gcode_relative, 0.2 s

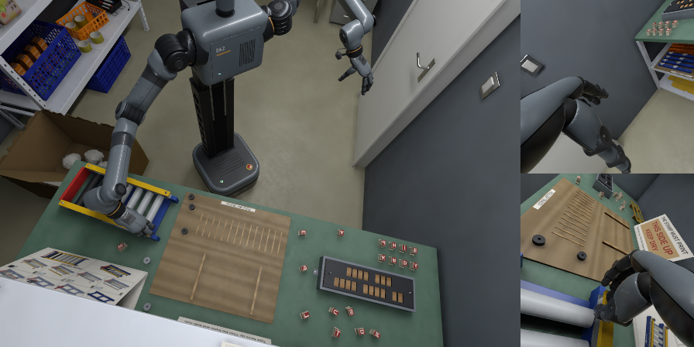R 441 -596 108, 0 0 -100, 90 43 0, 34, tips 17 23 124, 26 71 124, 6 75 125, -13 40 67. L 396 445 324, 0 0 -100, -90 -43 0, 96, tips 17 13 122, 29 -106 123, 6 -107 125, -18 -107 121. Base. Camera 855 -435 1178, -32 30 -90, 54 84 9

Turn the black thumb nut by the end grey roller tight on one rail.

T1 G91 G1 X7.0 Y-16.3 Z-0.3 A0.0 B0.0 C0.0 S32.4
T1 M100 (thumb) -0.6 -1.1 0.1
T2 G91 G1 X1.0 Y0.1 Z-0.5
M100 (base) -0.1 0.0 0.1
